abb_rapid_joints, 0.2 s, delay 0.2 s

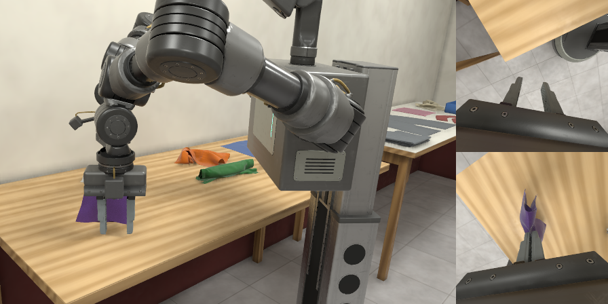R joints 111 3 -110 92 -70 20 -25, 516 -34 971, 0 0 -100, 41 -91 0, 2. L joints 119 33 -123 116 -65 15 79, 479 251 961, -1 0 -100, -100 1 1, 39. Torso joints 702. Base. Camera 413 1016 1346, -18 -94 -28, -98 16 7
T_ROB_R: MoveAbsJ [111.2,3.2,-110.1,92.4,-70.1,20.1,-24.8], vmax, fine, tool0;
T_ROB_R: g_MoveTo 2.4;
T_ROB_L: MoveAbsJ [118.5,33.0,-122.7,116.1,-65.3,14.6,78.7], vmax, fine, tool0;
T_ROB_L: g_MoveTo 38.9;
Set_torso [702.4];
Set_base [0.0,0.0,0.0];

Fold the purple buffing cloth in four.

T_ROB_R: MoveAbsJ [111.2,3.5,-110.1,92.6,-70.0,20.0,-24.9], vmax, fine, tool0;
T_ROB_R: g_MoveTo 0.4;
T_ROB_L: MoveAbsJ [118.5,32.8,-122.7,116.0,-65.3,14.7,78.9], vmax, fine, tool0;
Set_base [0.0,0.0,-1.3];
